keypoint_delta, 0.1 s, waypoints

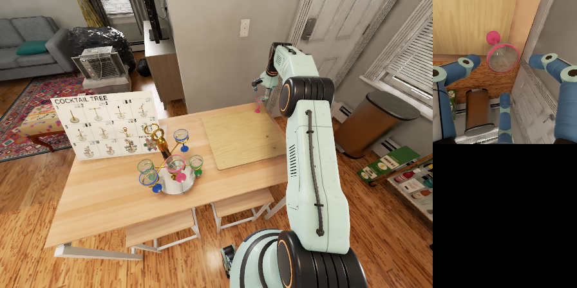R 266 505 761, 2 95 31, 7 -32 95, 74, tips 0 -45 146, 39 23 146, -39 23 146. Base. Head -16 52. Camera 1550, 0 79 62, 100 0 0

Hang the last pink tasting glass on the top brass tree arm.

R499500499500502498501498506t500500500i500500500m500500500 B500500500 E502500
